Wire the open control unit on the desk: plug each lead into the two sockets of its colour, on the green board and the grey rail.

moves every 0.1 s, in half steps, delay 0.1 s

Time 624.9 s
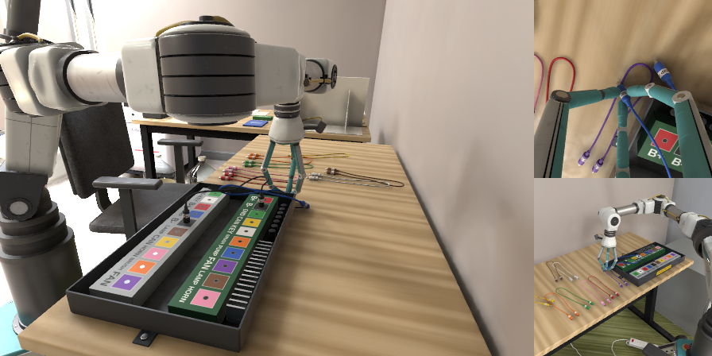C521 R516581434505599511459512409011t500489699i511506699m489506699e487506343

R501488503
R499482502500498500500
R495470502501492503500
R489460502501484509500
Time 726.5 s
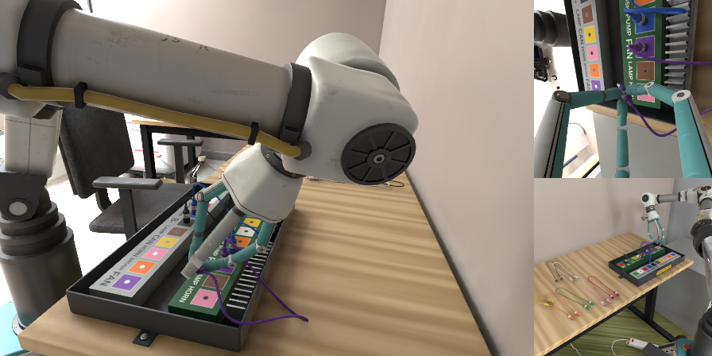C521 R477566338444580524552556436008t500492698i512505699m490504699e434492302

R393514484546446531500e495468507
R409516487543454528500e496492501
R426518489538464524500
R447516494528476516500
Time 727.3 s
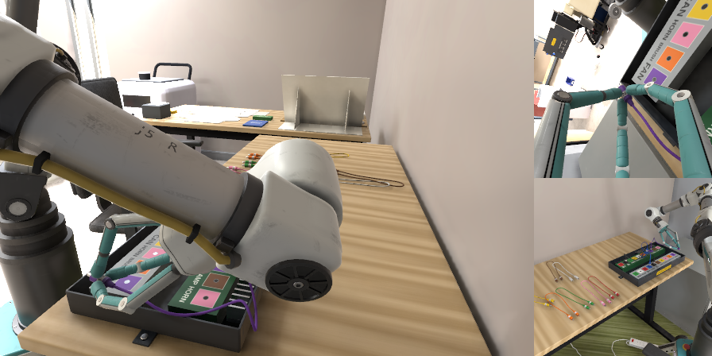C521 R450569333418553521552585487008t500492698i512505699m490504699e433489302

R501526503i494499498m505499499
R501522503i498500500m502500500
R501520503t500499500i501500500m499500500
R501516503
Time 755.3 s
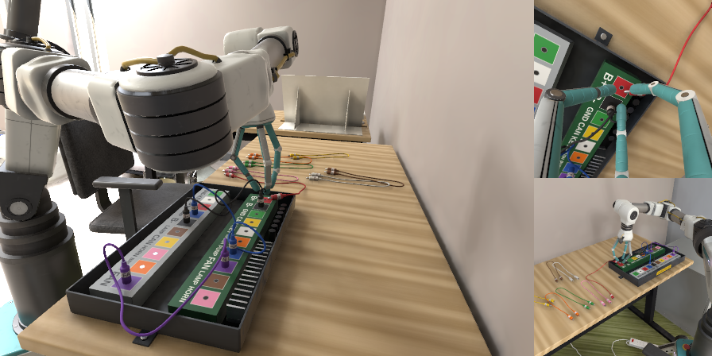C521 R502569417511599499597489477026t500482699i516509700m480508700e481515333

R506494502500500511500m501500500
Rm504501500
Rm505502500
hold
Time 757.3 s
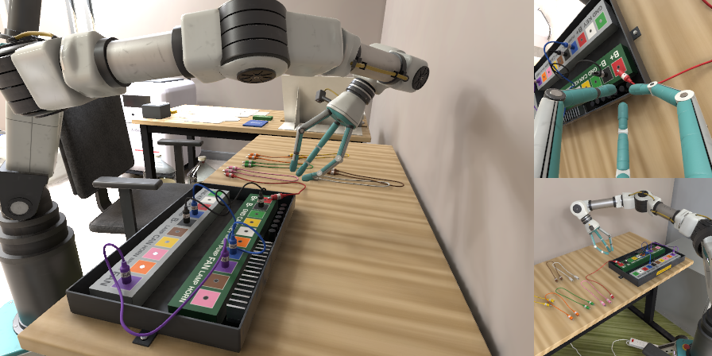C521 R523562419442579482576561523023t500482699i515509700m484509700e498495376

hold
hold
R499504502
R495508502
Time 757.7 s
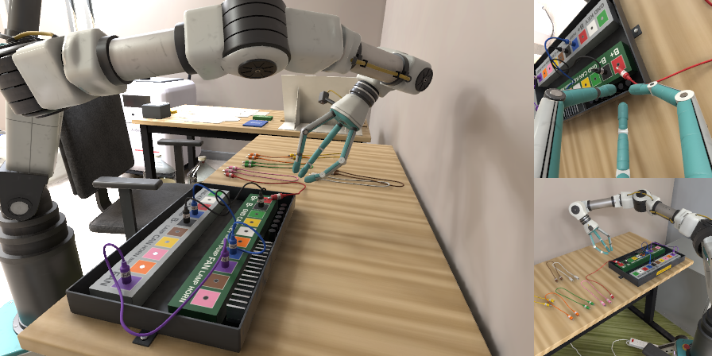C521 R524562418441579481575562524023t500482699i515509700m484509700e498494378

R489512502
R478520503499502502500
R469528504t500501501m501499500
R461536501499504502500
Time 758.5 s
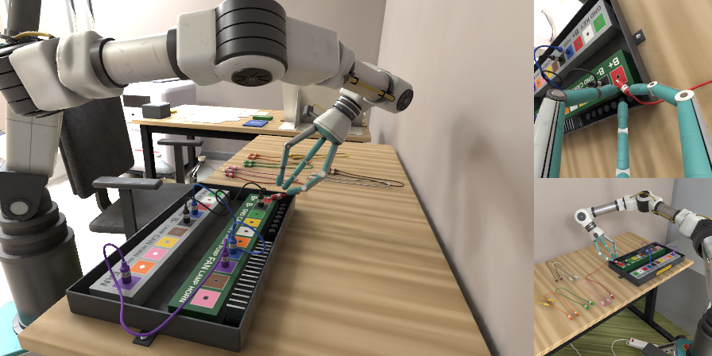C521 R514571418440578482575562523021t500483700i515509700m485508700e497497370

R487526500
R492520499
R496516501t500503500i497498500m503498500
Rt500505500i495497500m505497500
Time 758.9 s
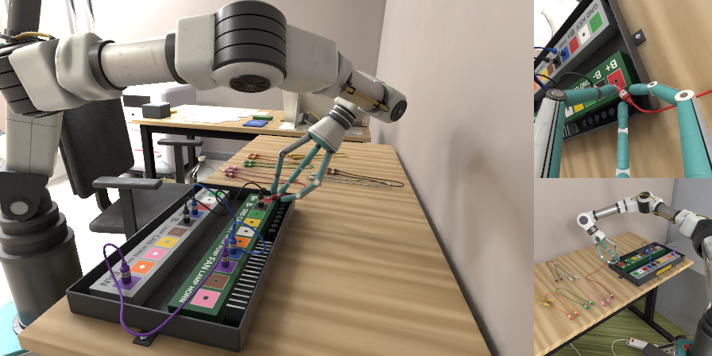C521 R511575418440578482575563522021t500483700i515508700m486508700e497499368

Rt500505500
Rt500503499i496498499m505498498
Rt500504498i493497497m508496497
Rm507496497
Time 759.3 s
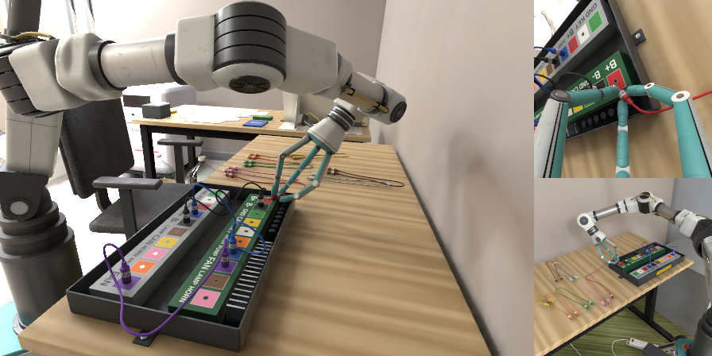C521 R511575418440578482575563522013t500487699i511506700m489506700e497499368

R501502503
R501498503t500502500i496499499m505498498
R501494503
R501490503m505499498
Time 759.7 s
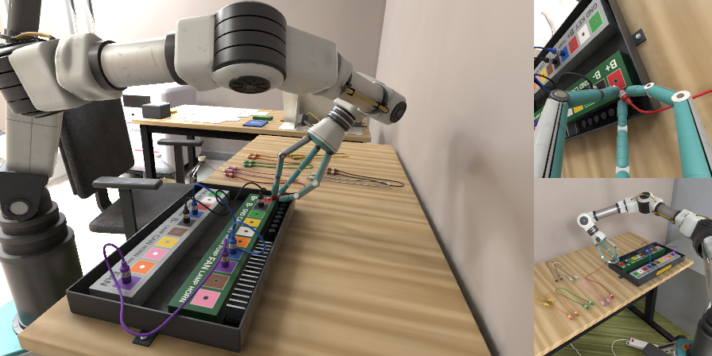C521 R511575418440578482575563522012t500488699i511506699m489505699e497499368

R499484502t500501499i495498498
R498476506499504502500e494486487
R495470509501512504500e493484483
R491470514502524511500
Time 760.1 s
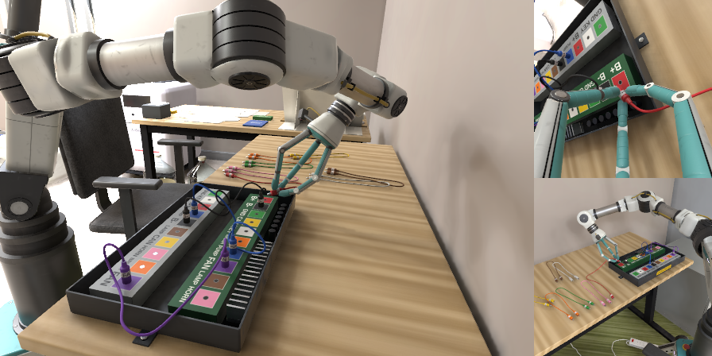C521 R511571418439577483575563521011t500488698i511505699m489506699e496498367

R485476518504536518500i495499498
R479490522502548526500
R476500527501552532500
R476510527498550535500
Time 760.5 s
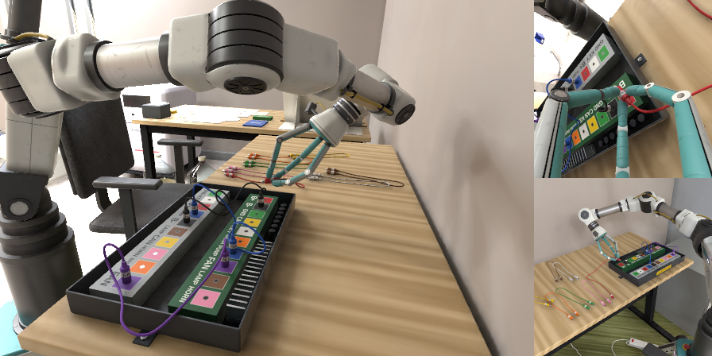C521 R507566422428570500570572505011t500488698i511505699m489506699e496499364

R479516524499542534500
R485518520498530525500m506499498
R491518514499520516500e495516483
R495520509i494499498
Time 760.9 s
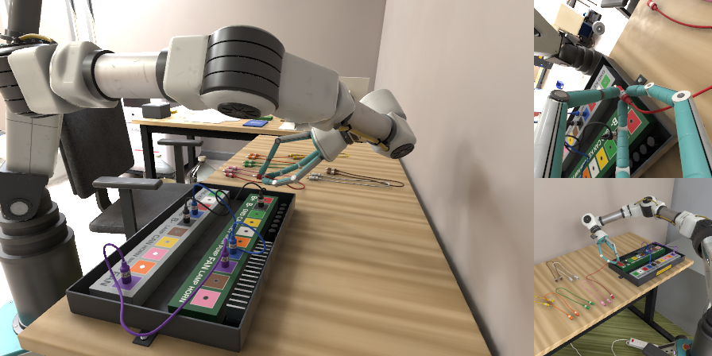C521 R503568427419556518554583489011t500488698i511506699m489506699e495506360

R499526504501504504500
R501528503
R501528503
R501524503
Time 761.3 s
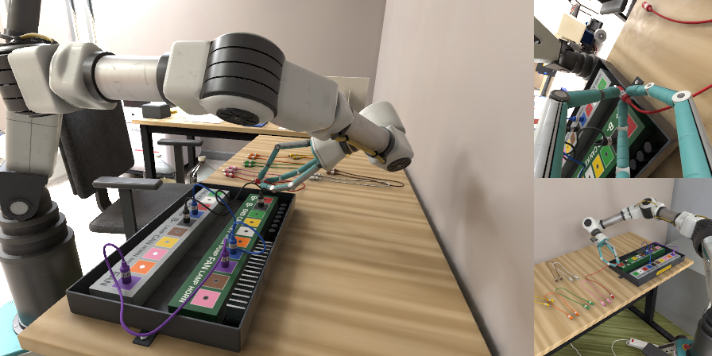C521 R502572428418553520551585488011t500488698i511506699m489506699e495508360

R501522503
R501518503t500500501
R501516503
hold
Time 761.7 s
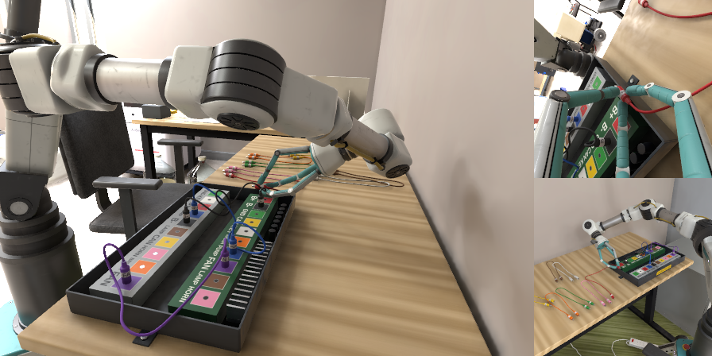C521 R502575428418553520552585488011t500488699i511505698m489505699e496510361

R501508503t500501499m505500499
R501506503498500499500t500503499
Ri494499499m506499499
Rt500505499
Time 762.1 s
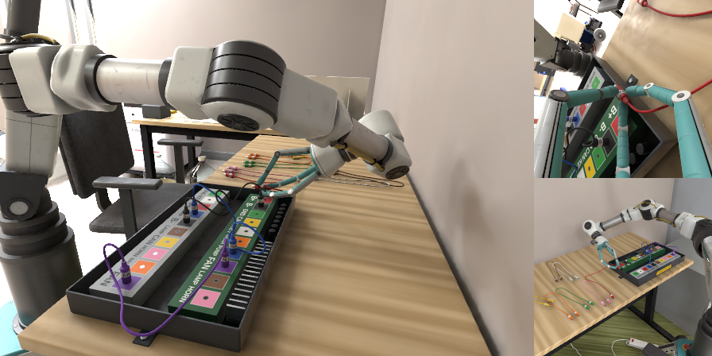C521 R502575428418553520552585487012t500486699i510505698m490506699e496511361

hold
Rm505498498
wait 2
R499498502t500509496i489497496m510495496
R499484502499500497500t500516494i482493492m518491492
R500460500497500490500t500517494i479491491m520489491
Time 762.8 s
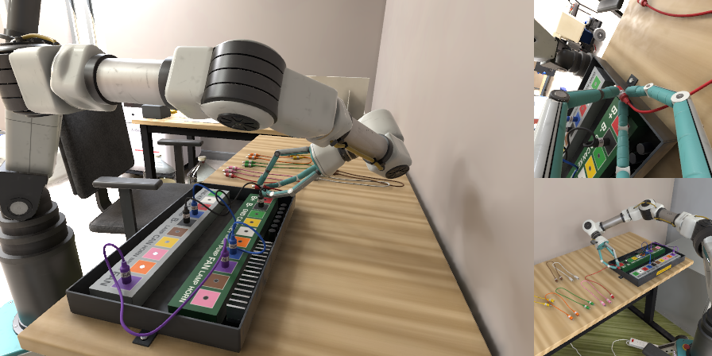C521 R502575428418553520552585487010t500488698i509506699m490506699e496511361

R499436497496500482500t500508497i486493494m514491494e479444457
R496418494492500463500t500507498m515491494
R491412488486500444500
R488422487481500426500
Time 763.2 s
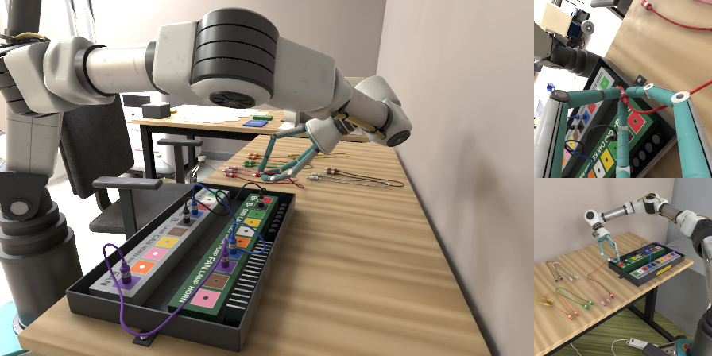C521 R502564427427566518564575484009t500490698i509506698m490506699e493502355

R484440486479500414500t500509497i485493494m516491493
R483464488477500409500e438436423
R483482488477500407500t500511496i483492493m518490492e446456437
R484500486477500409500t500513496i481490492m520489491e458478449
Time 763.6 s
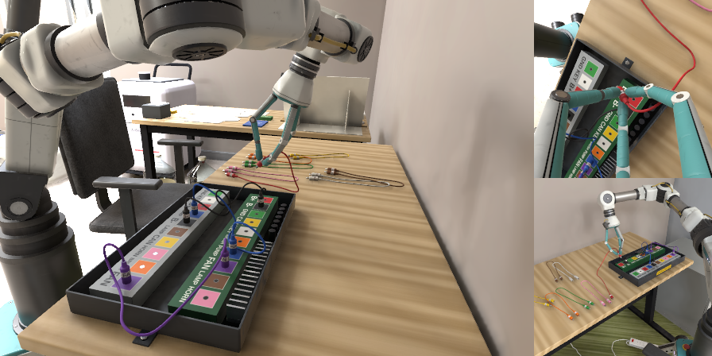C521 R502555423472596507593529477009t500490698i509505698m490506699e483488342

R484514484478500412500t500513495i480490491m521488490e469488462
R490530482482500424500e477490475
R491542482486498438500e487494489
R494552487490498461500t500507498i487493495m515492494
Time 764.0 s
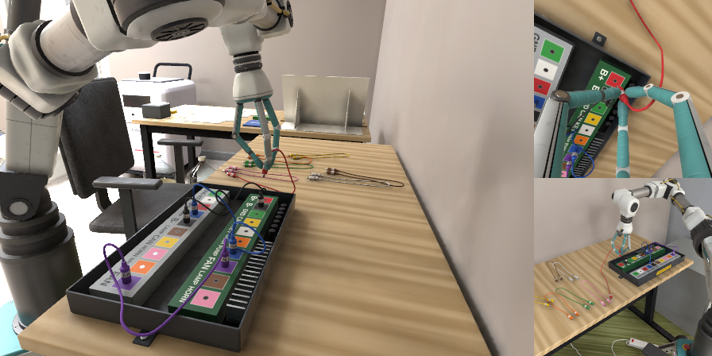C521 R503558419524597494594475477008t500490698i508505698m490506699e478483337

R496554492495500479500
R499544497
R501532498499500497500i486494494m514492494
hold
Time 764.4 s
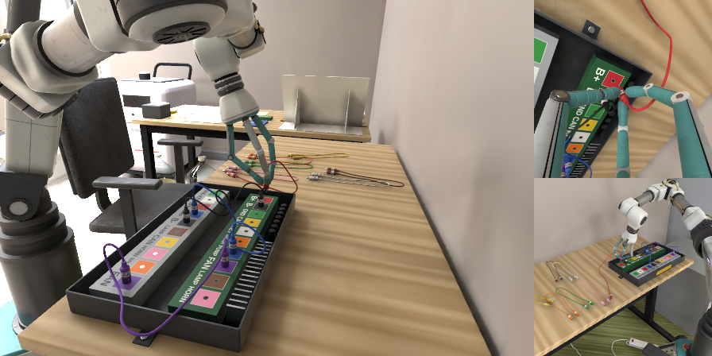C521 R503566417537592491590462478009t500489698i509505698m490506699e479484337

R501510503
hold
hold
hold
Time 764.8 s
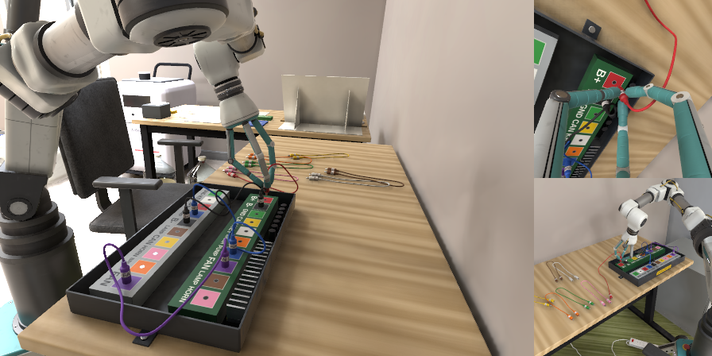C521 R503567417538592491590461478009t500489698i509505698m490506699e479485337

R499510504
R496516505
R496520505
R499520504
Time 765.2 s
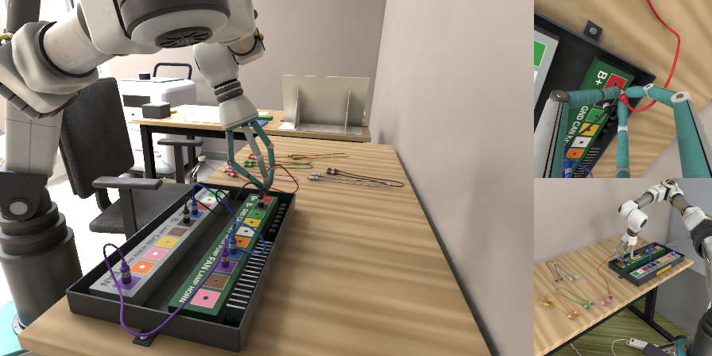C521 R502569417537592491590462478008t500489698i509505698m490506699e480485338

R502516501
hold
R503508503
R502508507t500510497i485492494m517490493
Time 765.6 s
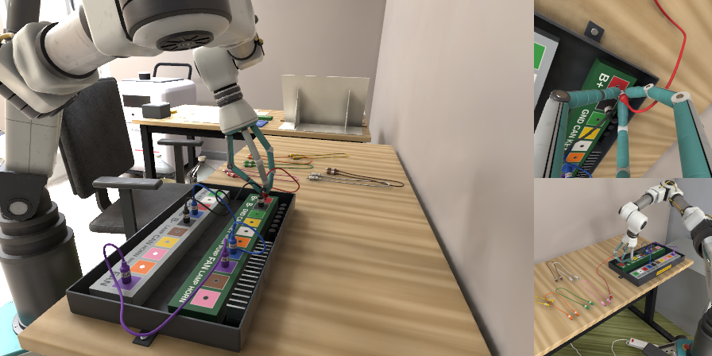C521 R502571417538592491590461478008t500489698i508505698m490506699e480486338

R499508508t500512496i482491493m519489492
R496506505t500513495i480490491m521488490
R496506501
R497508497
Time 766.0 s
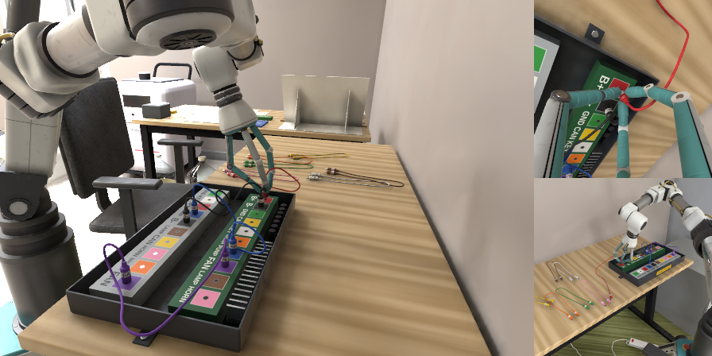C521 R502571418538592491590461478008t500490698i509505698m491506698e481485339

R503508497t500514495i480488491m521487491
R507508498
R506510502
R501510504
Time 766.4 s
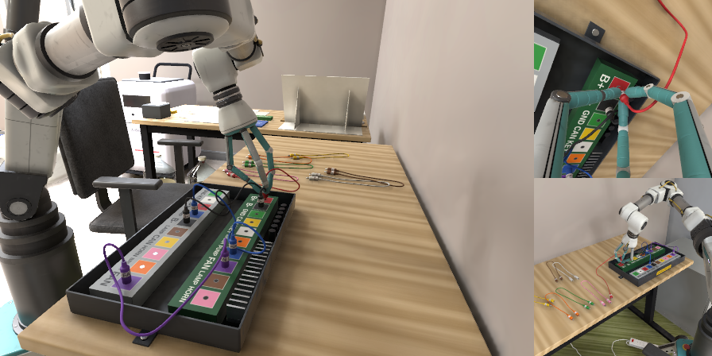C521 R502571417538592491590461478008t500491698i508505698m490506699e480486338

hold
R501510503
hold
hold
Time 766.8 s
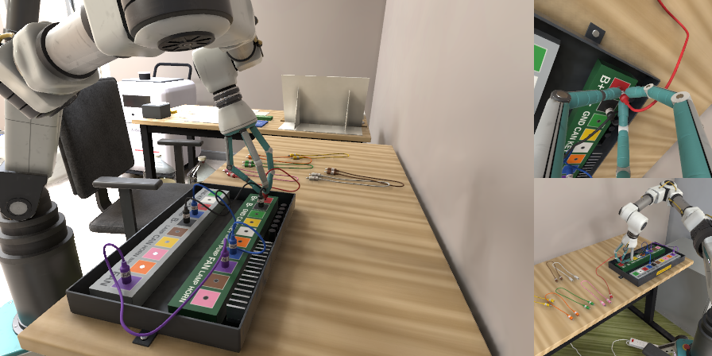C521 R502571417538592491590461478008t500491698i509505698m491506699e481486339

R500510500
hold
R500512500
R504512501e493502491
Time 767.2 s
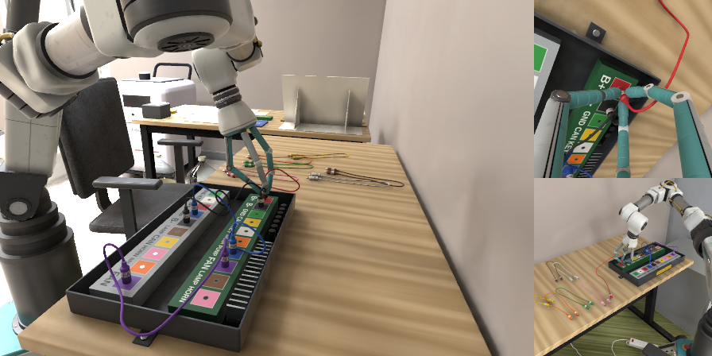C521 R502572417538592491590461478007t500491698i509505698m491506699e481486339

Re494498494
R504512506
R502514505
R499514504
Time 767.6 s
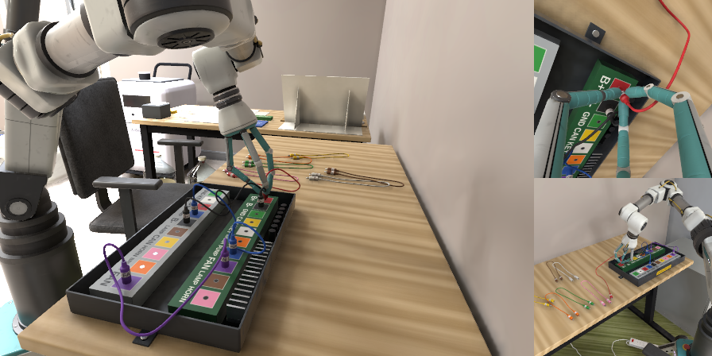C521 R502572418538592491590461478007t500491697i509506698m491507699e481485339

hold
R502512501
R503512499
hold
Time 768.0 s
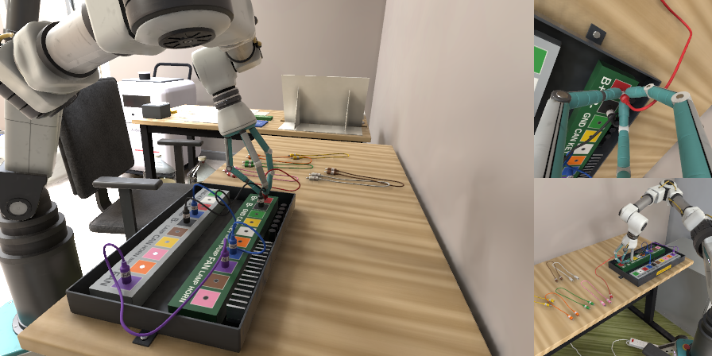C521 R502572418538592491589461478007t500491697i509506698m491507699e481485339

hold
hold
R501508503
R501506503t500509497i485491494m515490493
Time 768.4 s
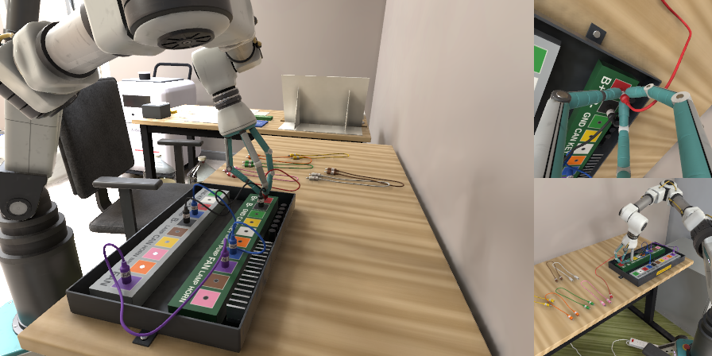C521 R502572417538592491589461478007t500491697i509506698m491507699e481485339

R501504503t500499500i497498499m504496498
R501502503t500492502i505503501m495501501
R504498501502500511500t500491502i507503501m494502501
R508490501505500523500t500492502i507504501m493503501
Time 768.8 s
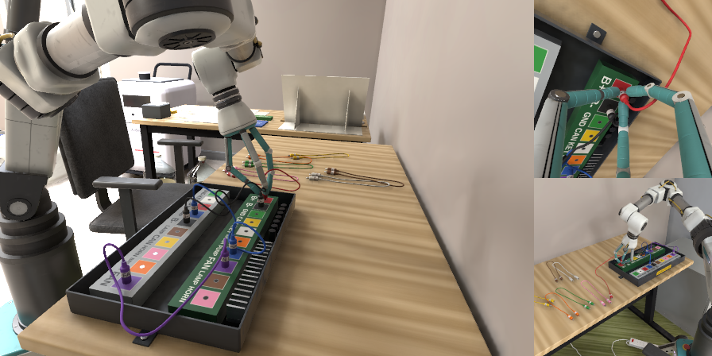C521 R502572417537592491590462478014t500486699i512507699m489507699e481485339

R514482496508502539500t500497501i503502501
R518476496511502548500t500501500m496502500
R518478498513500549500t500501499i499500500m498501500
R515484499510500539500m501499500
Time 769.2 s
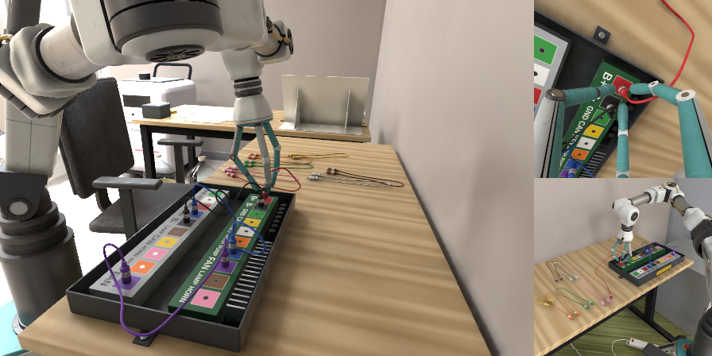C521 R502569417514599496596486476025t500482700i516509700m483510699e479489335

R508492501507500523500m502499500
hold
hold
hold
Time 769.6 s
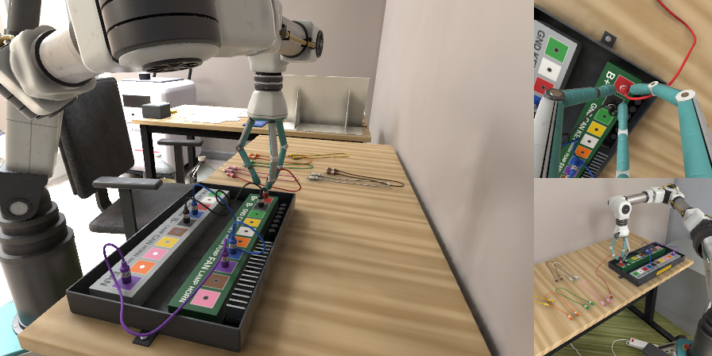C521 R503567417500600500597500476024t500482699i516509700m484509699e478491333

hold
R502504507
R503504510498498499500t500501501i497498500m502499500
R505504510t500507501i496497500m504498500
Rt500504500i496497500m504498500
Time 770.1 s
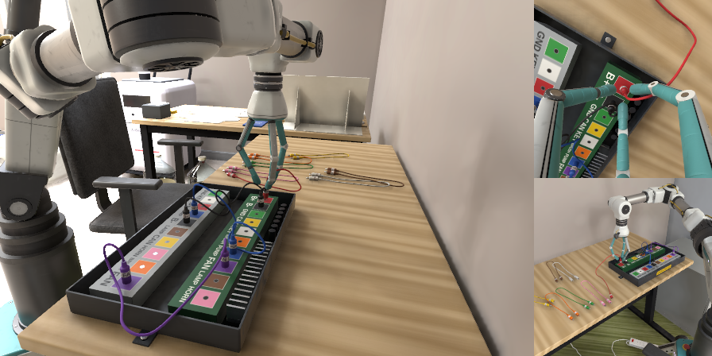C521 R503567417500600500597500476023t500482699i515509700m485509699e479491334

Rt500506500i495497500m504498500
Rt500504500i496498500m504497500
Rt500501499i498499499m501499499
Rt500506498i492496498m507496498
